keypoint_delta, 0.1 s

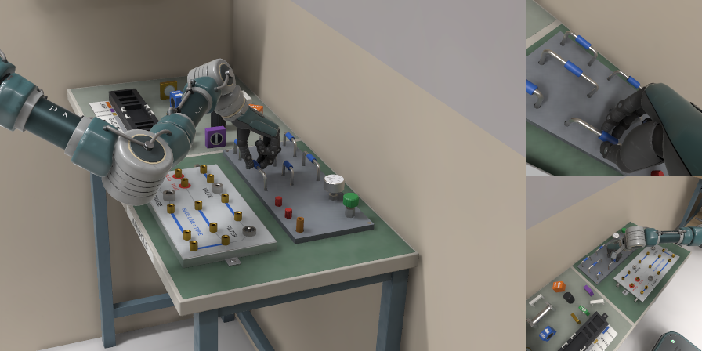R 6 799 1636, -1 100 0, 93 1 37, 9, tips 15 33 124, 24 56 126, 6 57 125, -10 40 66, -21 39 60. Base. Camera 840, 1 45 89, 100 -2 0

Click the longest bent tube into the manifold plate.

R499498501509499502492499495t502518494i498492497m500494497r500500497l501500497 B500500500
